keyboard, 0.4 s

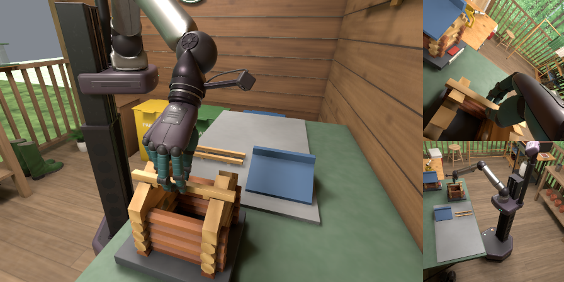R -51 242 317, 0 100 -3, -34 -3 -94, 9, tips 15 34 124, 24 57 126, 6 58 125, -10 42 56, -22 41 51. Base. Camera 438, 1 45 89, 100 -2 0

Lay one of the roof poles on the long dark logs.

> a1 f12 s1 x9
